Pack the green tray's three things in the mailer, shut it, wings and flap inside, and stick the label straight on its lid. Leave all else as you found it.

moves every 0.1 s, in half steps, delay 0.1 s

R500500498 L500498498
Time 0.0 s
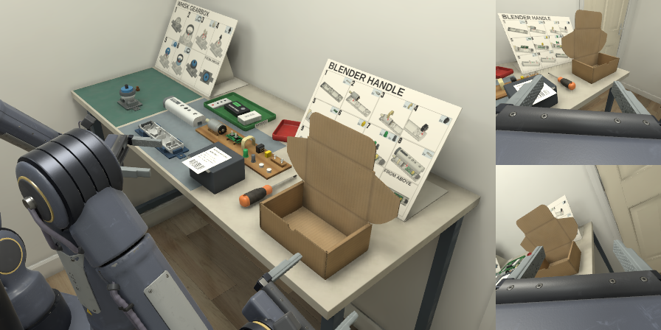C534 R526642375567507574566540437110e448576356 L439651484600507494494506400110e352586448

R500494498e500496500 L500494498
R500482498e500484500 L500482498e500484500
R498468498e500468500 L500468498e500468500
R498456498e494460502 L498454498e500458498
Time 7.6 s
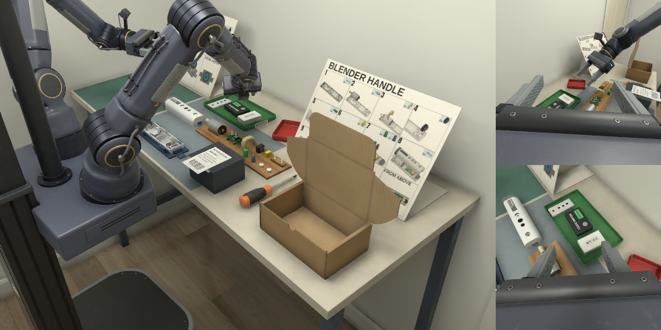C534 R487660590486569571597497523072e472572490 L433626606595507470470505405110e339561592

R495534594486464497500
R495532590486466497500
R496528578486472497500
R498524564488478497500
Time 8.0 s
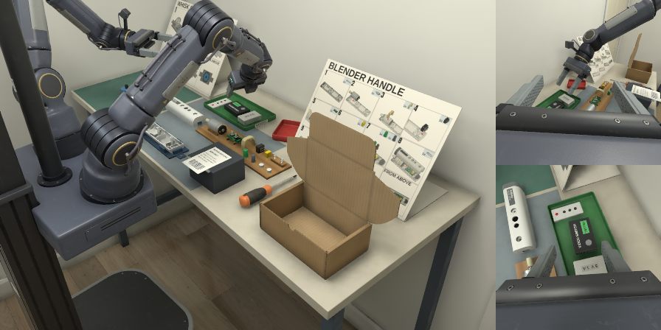C534 R486668610470577557588500547072e473584515 L433626606595507470470505405110e339561592

R500512534494488498500
R501502512
hold
hold
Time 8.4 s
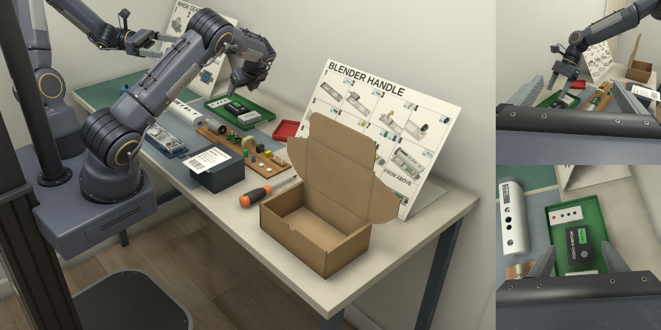C534 R486669614468579553586501552072e473588521 L433626606595507470470506405110e339561592

hold
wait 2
R500496496
hold
hold
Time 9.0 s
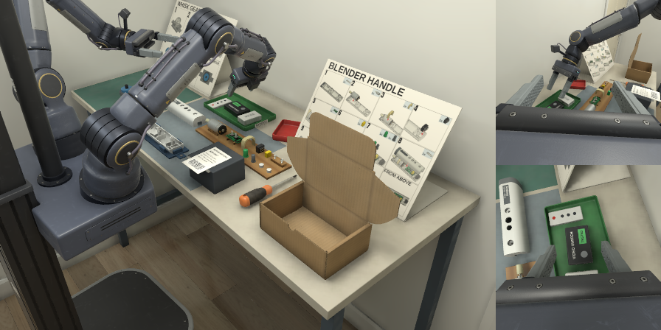C534 R486669614468579553586500551072e473588521 L433626606595507470470505405110e339561592

hold
R492516508500496500500
R485534517500494498500
R483552521500494498500
R485558519500494500500
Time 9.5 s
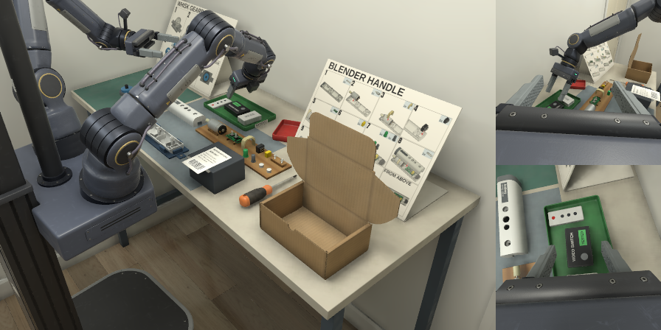C534 R484674617467579552584500554072e474592525 L433626606595507470470505405110e339561592

R491554511
R496542502500498500500
R500530498
R500524496
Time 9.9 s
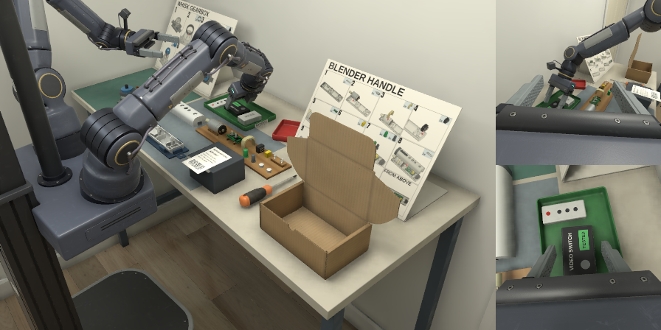C534 R482685619465579551583500556072e475599528 L433626606595507470470505405110e339561592

hold
R498502498
hold
R498498498500500500475
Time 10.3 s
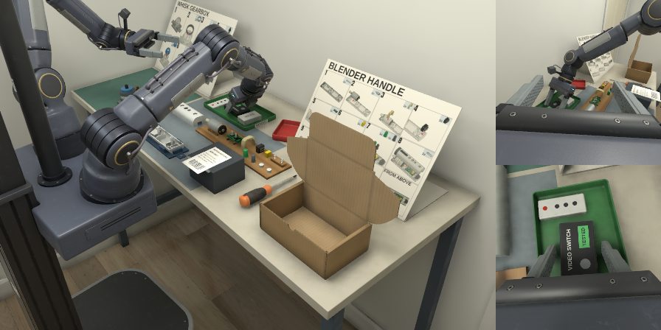C534 R482688619465579551583500556072e476600528 L433626606595507470470505405110e339561592

hold
hold
hold
hold
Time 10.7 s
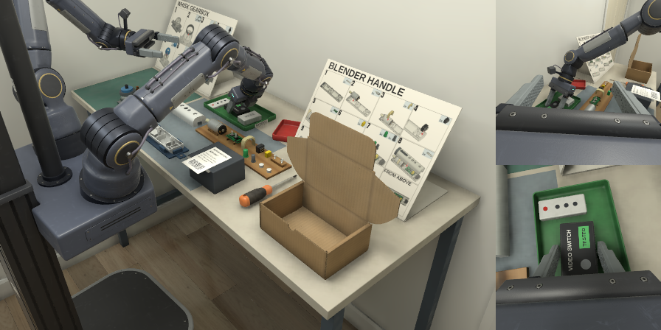C534 R482688619465579551583500556056e476600528 L433626606595507470470505405110e339561592

hold
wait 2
R500472496502502500500
R501446488
R504436456508502502500
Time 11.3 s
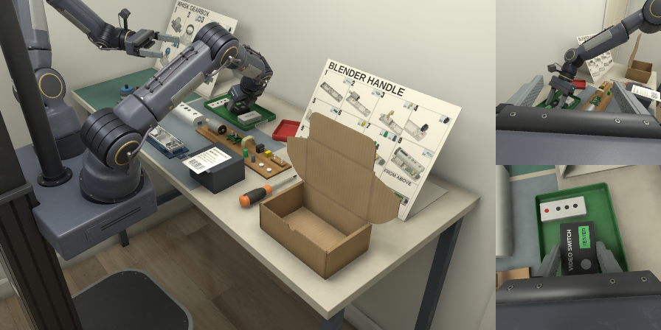C534 R483682618466579552583500555056e475596526 L433626607595507470470505405110e339561592

R503446420512502505500
R506458399514502505500
R506468393514502505500
R506476395514502505500
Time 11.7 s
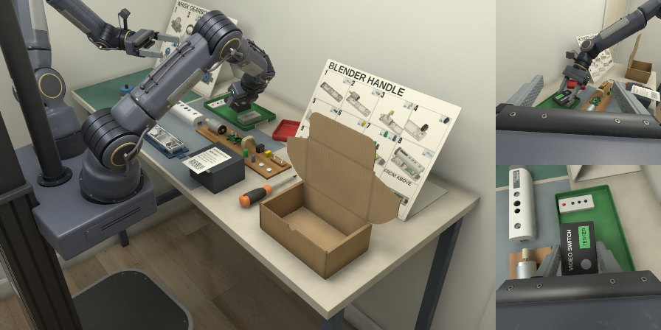C534 R484673599465572560584497554056e479585506 L433626606595507470470506405110e339561592

R506478393514502505500
R504478394514504503500
R506476391514504501500e498482392
R506474395514504499500
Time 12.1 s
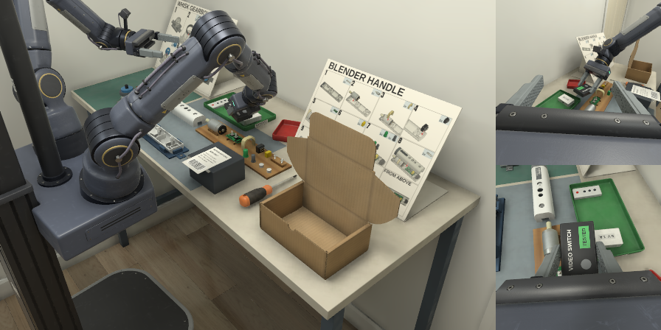C534 R485668576465565568586493551056e480580482 L433626606595507470470506405110e339561592

R506474395512504497500
R506474393510504497500
R506472393508504496500
R508472395508502496500
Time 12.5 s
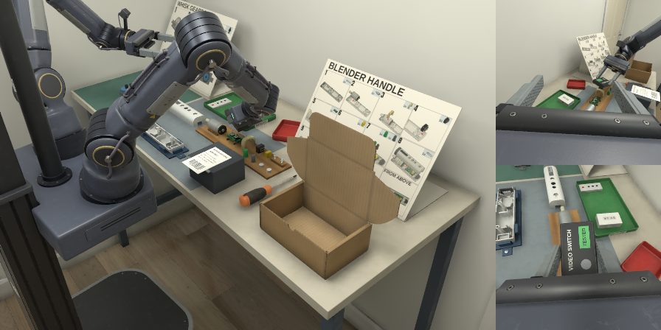C534 R487663553470560574587487547056e472573464 L433626606595507470470506405110e339561593

R508474393506502494500
R510478391504502494500
R508482391502502496500
R510488391500502498500
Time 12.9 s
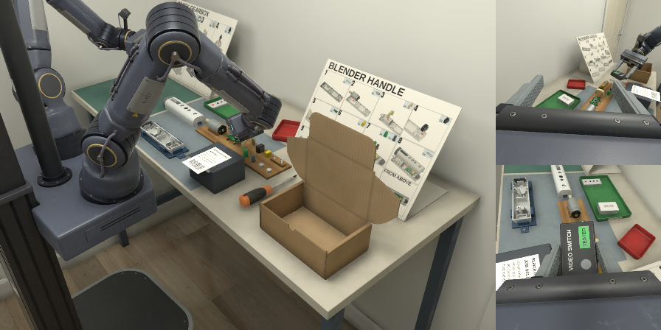C534 R489658530474559577588481544056e460567456 L433626606595507470470506405110e339561593

R512494391498500498500
R516498391496498498500
R520502391492496500500
R526506388490494503500
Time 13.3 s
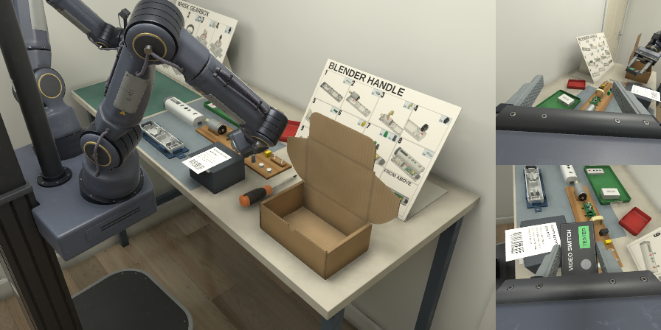C534 R493658506474561575587482546056e456565453 L433626606595507470470506405110e339561593

R534506394488492503500
R546504397484492503500
R553502403482490503500
R563500406482488503500
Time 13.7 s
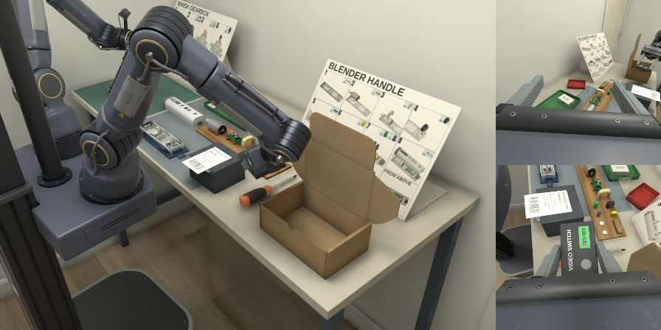C534 R502658484468568566584489552056e461569450 L433626606595507470470506405110e339561593

R569500410480488501500e545544481
R573504418480488499500
R574510424480490499500
R557526447484492499500
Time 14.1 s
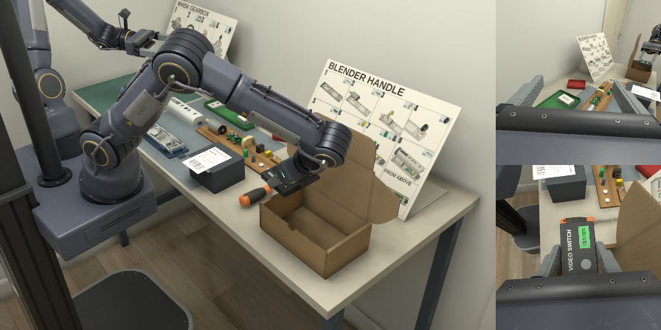C534 R518659466463576553580497560056e471579447 L433626606595507470470506405110e339561592

R536538470490494499500
R515528487
hold
R498500500
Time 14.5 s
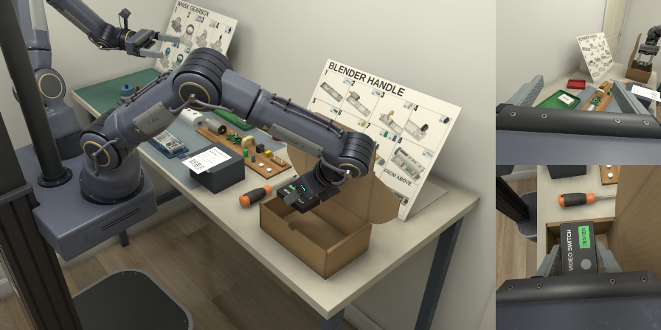C534 R523665462462579548578499563056e476585447 L433626606595507470470506405110e339561592

hold
hold
hold
R496498502
hold
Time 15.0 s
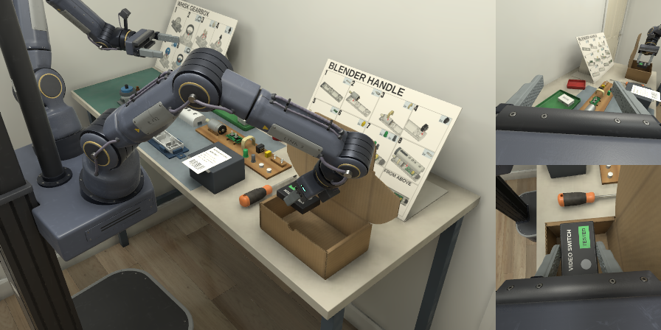C534 R523665462462579548578500563056e476585447 L433626606595507470470506405110e339561592

hold
hold
R504512502
R510530503498500500500
R508550504
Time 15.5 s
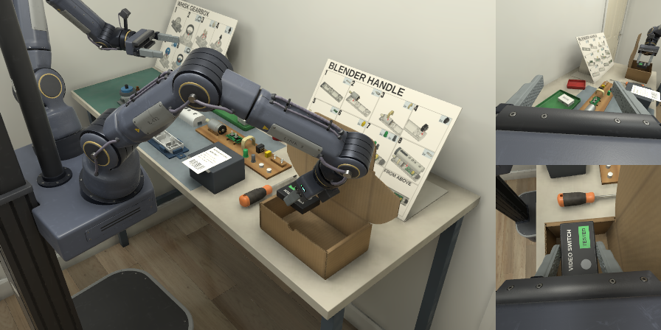C534 R524667463462579548578500563056e478587447 L433626606595507470470506405110e339561592

R502562502
R498564500
R498558500
R498542500
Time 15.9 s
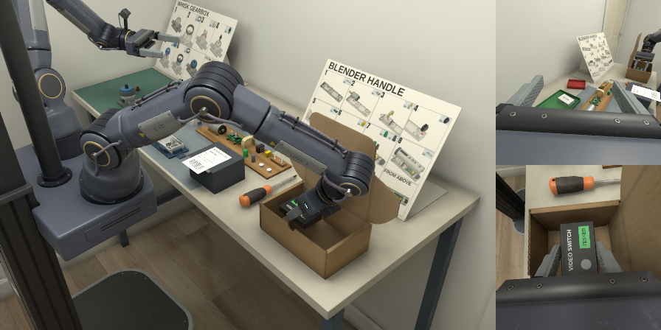C534 R525681463461579548578500563056e482594446 L433626606595507470470506405110e339561592

R498530500
R498518498
R496514500500500500510
R498506500500500500506
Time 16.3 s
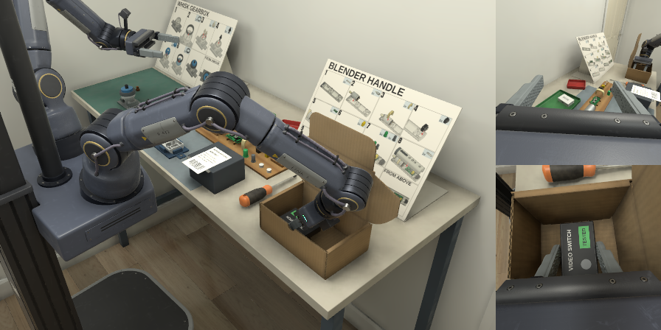C534 R525687463461579548578500563056e484597446 L433626606595507470470506405110e339561592

hold
hold
hold
hold
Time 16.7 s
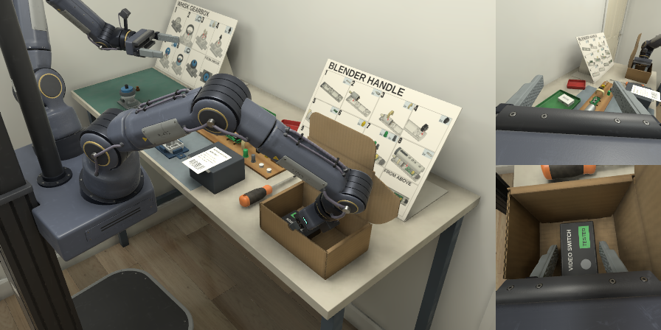C534 R525688463461579548578500563062e484597446 L433626606595507470470506405110e339561592

hold
hold
R496470500
R496438500500500500496
R494414502500504498500
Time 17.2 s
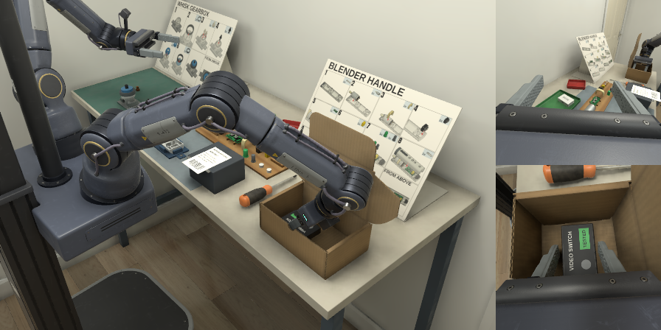C534 R525682463461579548578500563062e482594446 L433626606595507470470506405110e339561592

R487406511502510500500
R464428530506522502500
R441458551510532505500
R428480566512536505500e438438497
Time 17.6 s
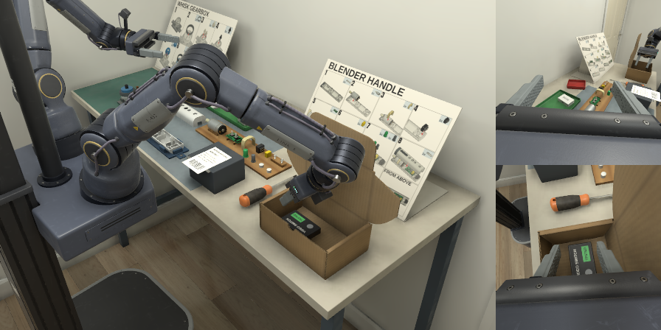C534 R518667469468577556587499550058e472580447 L433626606595507470470506405110e339561592

R428490572514534505500
R434494580514534505500
R441494587514536505500
R453492595514538503500
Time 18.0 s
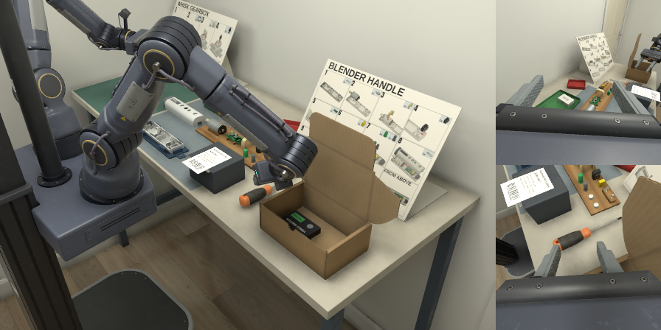C534 R504666487482569570597499526058e460569449 L433626606595507470470506405110e339561593

R465490598512538503500
R476488604508536506500
R484486607504536506500
R492488609502536506500
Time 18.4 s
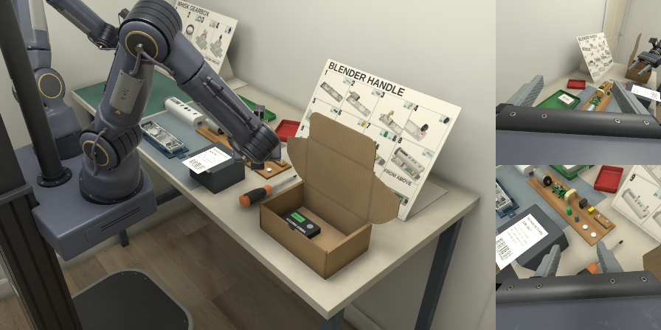C534 R499664509501564577600501497058e453563454 L433626606595507470470506405110e339561593

R496490606500534506500
R496492606498534508500
R496494606494534508500
R492498607491534511500
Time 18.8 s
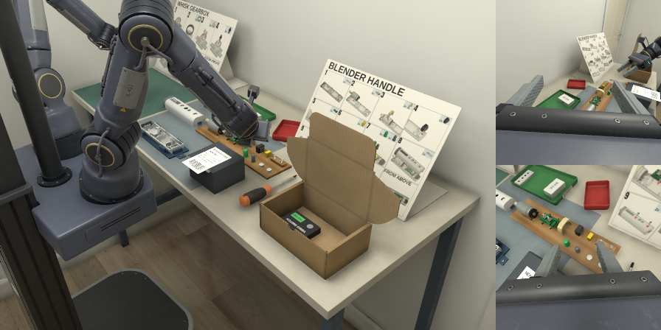C534 R498663533517566573596507472058e453562458 L433626606595507470470506405110e339561593

R490502599487532511500
R492502573488524507500
R497500548492514504500
R498500534494510504500
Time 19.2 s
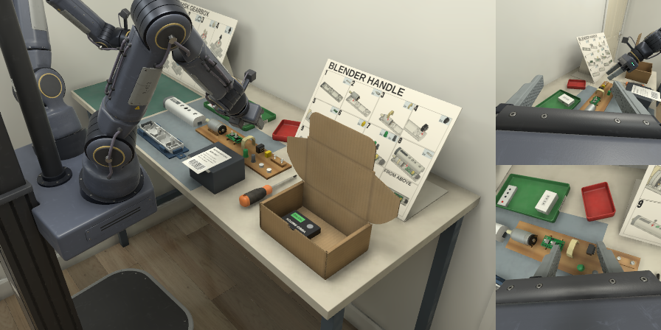C534 R496663549525573563588510454058e457562466 L433626606595507470470505405110e339561593

R496500532494510502500
R496500532492510502500
R496500530492508504500
R496498536492510504500
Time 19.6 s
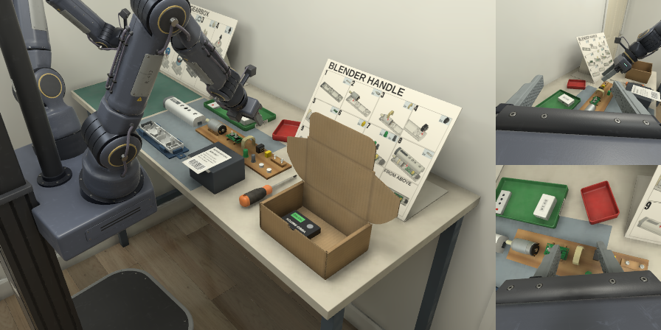C534 R496664556527577558585510448058e453559480 L433626606595507470470506405110e339561592

R496498536492510502500
R496500532490510503500
R496500532490510503500
R496498534490510503500
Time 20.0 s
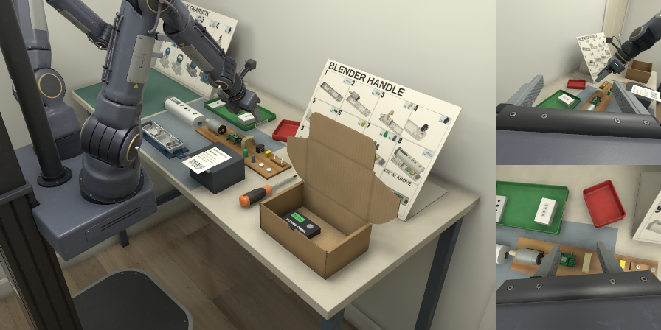C534 R495664564529582550580508441058e443556498 L433626606595507470470505405110e339561592

R496500540490512505500
R494500562482516509500e413532631
R491500585477520513500e396562654
R487502595475524515500e410584647
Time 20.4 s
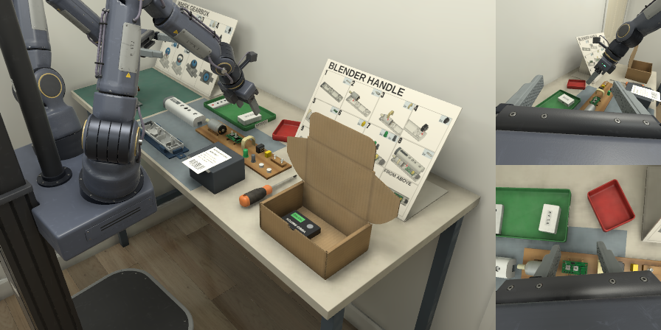C534 R494664577528589536573505431058e425564525 L433626606595507470470505405110e339561592

R489506583477524515500e444588615
R490510567479520515500e471586592
R493512554483518515500e481594583
R497516546487518515500e473622588
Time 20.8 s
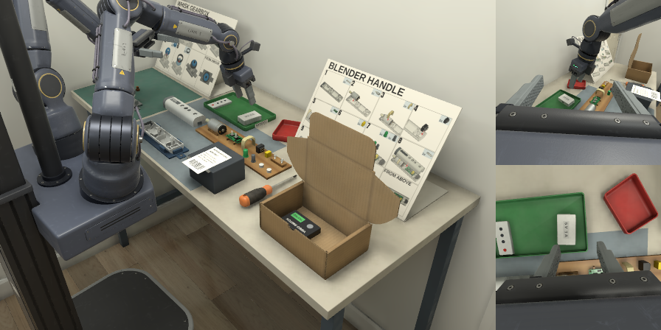C534 R492666593522596517560500420058e415583547 L433626607595507470470505405110e339561592

R496528536491516513500e471648586
R493536526495512510500e476660571
R495524512e488606539
R496508502e497542512
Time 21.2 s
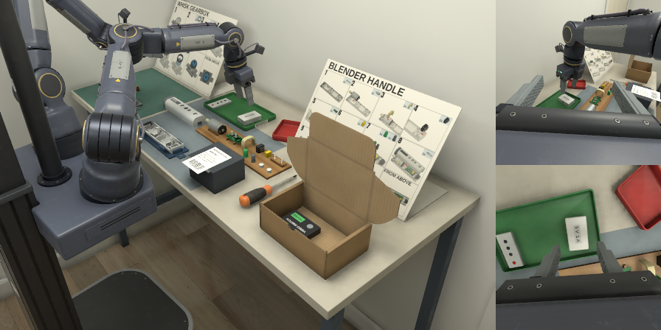C534 R490672600516598509553499415058e410612561 L433626607595507470470505405110e339561592

hold
hold
hold
hold
R502500496
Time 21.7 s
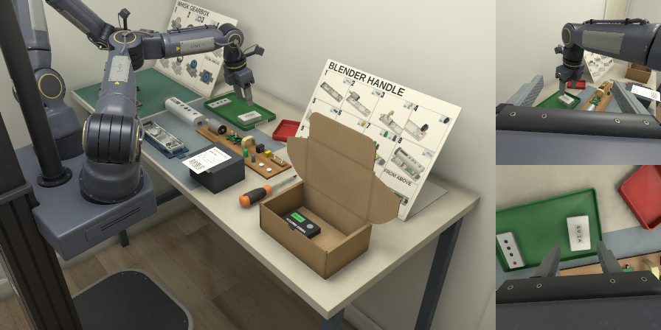C534 R490672600516598510553500415058e410612561 L433626607595507470470505405110e339561592

R504500494
hold
hold
hold
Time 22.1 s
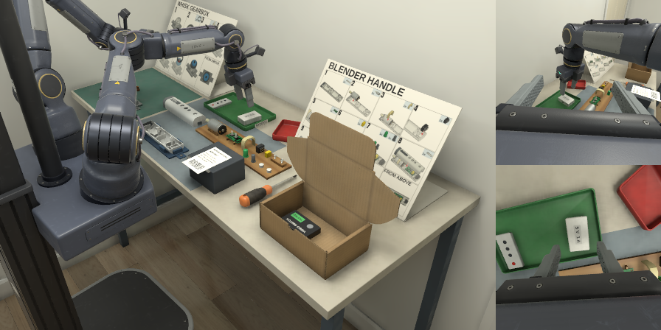C534 R491672599516598510553500415058e410612561 L433626607595507470470505405110e339561592

R510528503500498500497
R521554509500496500500
R518560507
R508550504500498500500e510532507
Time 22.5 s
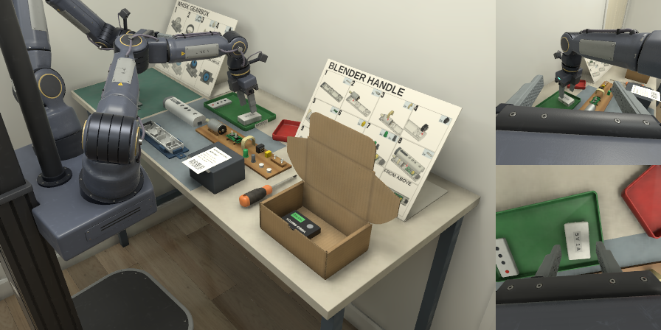C534 R494681601516598510554500416055e414616562 L433626607595507470470505405110e339561592

R502540500
R500532498
R500518498
R500506496
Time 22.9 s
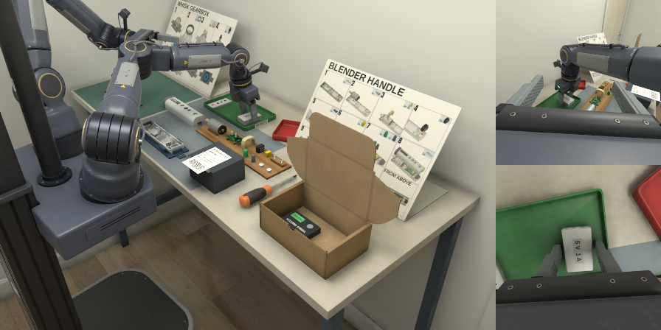C534 R494688602516598510555500416055e414620563 L433626607595507470470505405110e339561592

hold
R500498498500500500481
hold
hold
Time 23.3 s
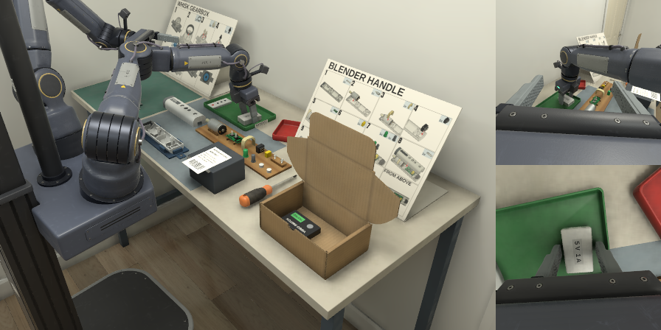C534 R494689602516598510555499416054e414620563 L433626607595507470470505405110e339561592

hold
hold
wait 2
R500498496502500500490
hold
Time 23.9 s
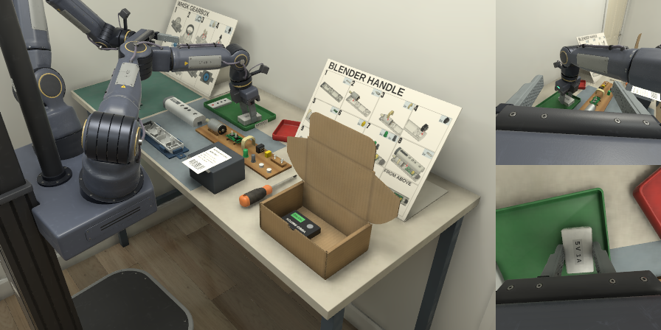C534 R494689601516598510555500416044e414620563 L433626607595507470470505405110e339561592

hold
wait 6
R498498500
hold
hold
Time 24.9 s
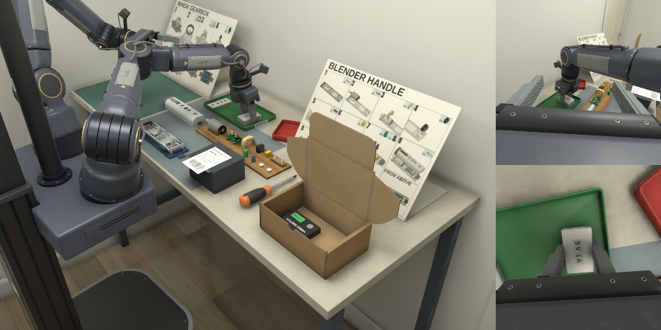C534 R494689602516598511555500416043e414620563 L433626607595507470470505405110e339561592

hold
R502472496500498500500
R503444488502494500500
R504430462510484497500e483448487
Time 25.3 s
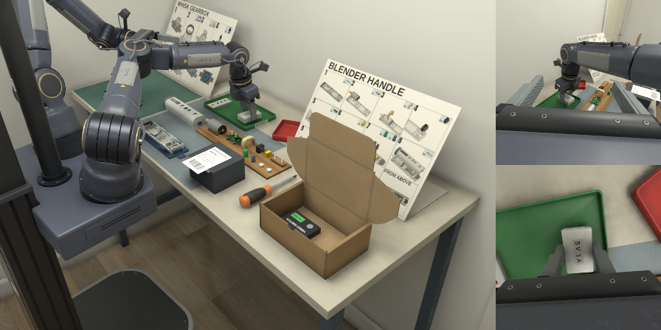C534 R494683601516598511557500417043e414616562 L433626607595507470470505405110e339561592

R506428432520476495500e475436481
R507438415526474497500e489426475
R507448409526474501500e510418469
R505456406526474507500e534418464
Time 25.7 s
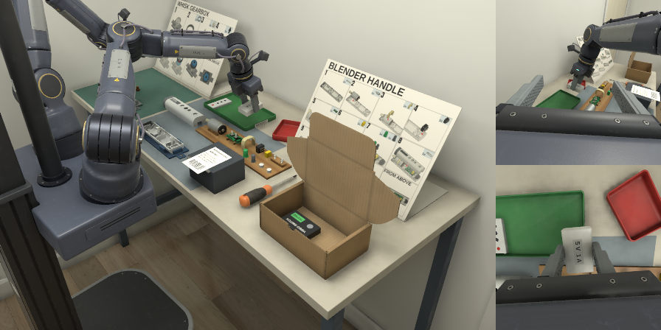C534 R496670584514594531571513431043e411600557 L433626606595507470470505405110e339561592

R505458406527474511500e556424461
R505460406525474513500
R503460408523472515500
R500458402521470515500
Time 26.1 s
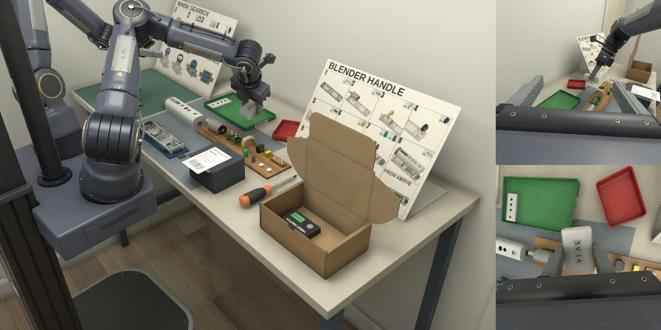C534 R497661565497587550581531450043e425584547 L433626607595507470470505405110e339561592

R502456400521470513500e585456443
R502456400521472509500e583466441
R504458400520472505500e578468435
R506458393522472499500e572466426
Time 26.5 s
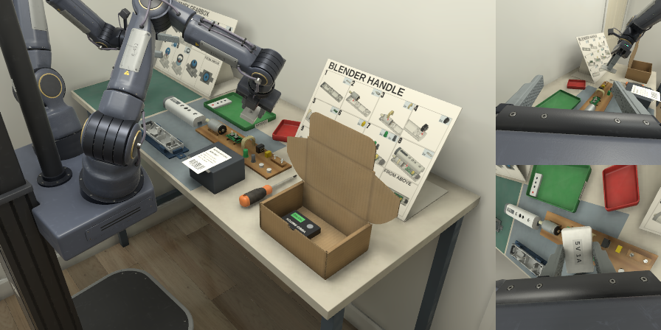C534 R497652543480577560586543474043e443575534 L433626606595507470470505405110e339561592

R508462393522472491500e563458404
R508468391521474485500e548458397
R508474391519476479500e538460390
R510484391513478475500e531472406
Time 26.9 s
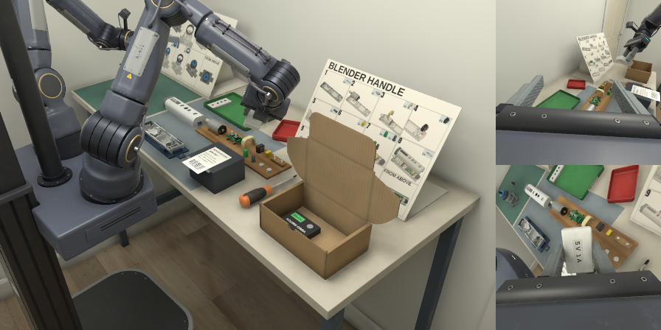C534 R499645520475569568593536497043e454566512 L433626606595507470470505405110e339561592

R514492389508478471500e532488426
R516502389502476472500e535502444
R520510391496476472500e537510454
R526516388490476472500e542518462
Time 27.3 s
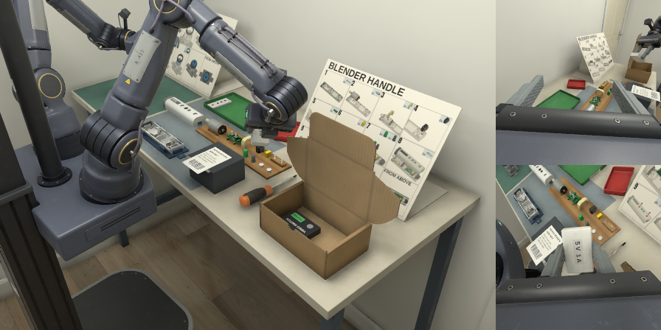C534 R503645496478572566598516515043e461565498 L433626606595507470470505405110e339561593

R530518392487476475500e542524470
R538522396483474477500
R546524399479474481500
R555524405475474483500
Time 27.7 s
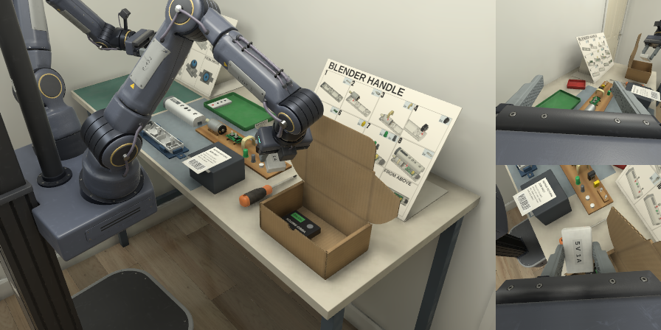C534 R512650473480583552595503532043e471571491 L433626606595507470470506405110e339561592

R559524411473476483500e547542489
R563524416471476482500e546546491
R566526422471476484500e541546490
R566530428473476483500e539546488
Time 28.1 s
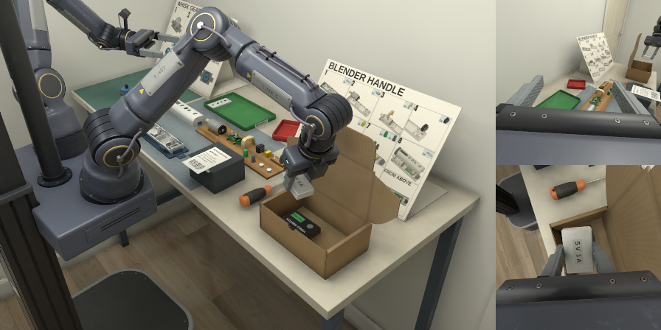C534 R526655455482593531587500549043e481581488 L433626606595507470470505405110e339561592

R564538434475476483500e535544488
R547544453481480487500e528538492
R528546472489486491500e520532499
R511530489496492494500
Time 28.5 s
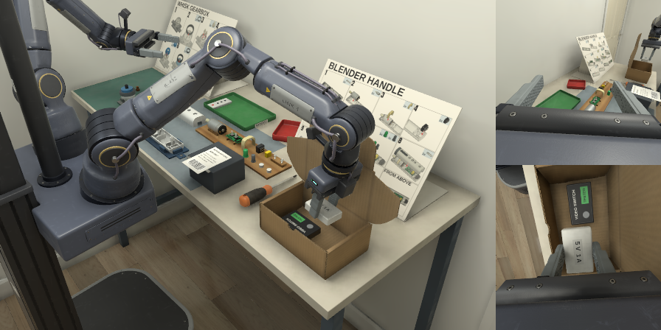C534 R536665444487598516579500562043e487590486 L433626606595507470470506405110e339561592

hold
hold
hold
hold
hold
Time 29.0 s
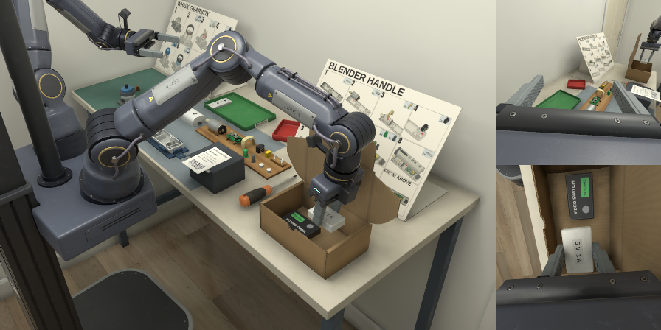C534 R537666444488598515578500563043e488590486 L433626606595507470470506405110e339561592

R498496502
R496496502
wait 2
R498498500
hold
R500506504
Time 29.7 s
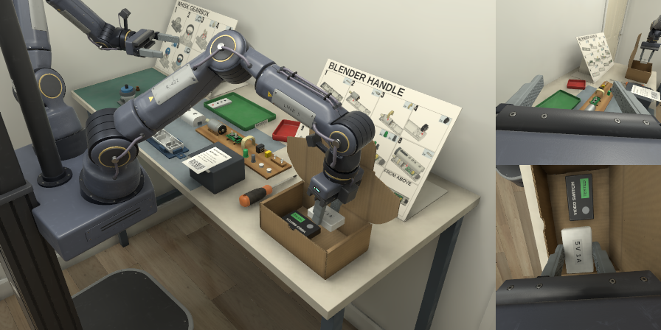C534 R537666444488598515578500563043e487590486 L433626606595507470470506405110e339561592

R505520514
R507540516
R503558510
R498566502
